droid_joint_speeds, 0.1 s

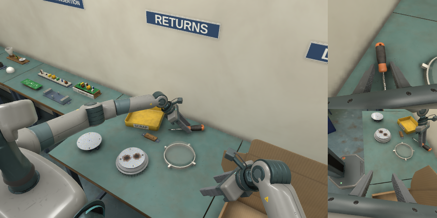R joints 114 90 -95 127 -58 75 -36, 419 -347 266, 15 56 -82, 97 -26 0, 60. L joints 72 8 -73 47 -98 52 -24, 858 -42 20, 34 -51 -79, -83 -56 0, 48. Torso joints 663. Base. Camera -49 -470 968, 65 42 -63, 54 -84 -1

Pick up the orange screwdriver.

[0.00, 0.00, 0.00, 0.00, 0.00, 0.00, 0.00, 0.53, 0.00, 0.00, 0.00, 0.00, 0.01, 0.01, -0.01, 0.94, 0.000, 0.000, 0.000, 0.00]
